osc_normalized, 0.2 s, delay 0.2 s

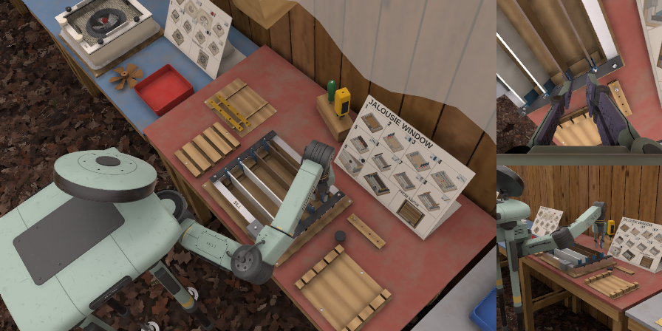R 644 -242 143, 0 1 -100, 87 -49 -1, 23. Base. Camera 140 -767 1520, 25 47 -85, 77 -63 -12

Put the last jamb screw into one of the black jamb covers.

[0.134, -0.220, -0.112, 0.000, 0.000, 0.000, 0.62, 0.000, 0.000, 0.000]
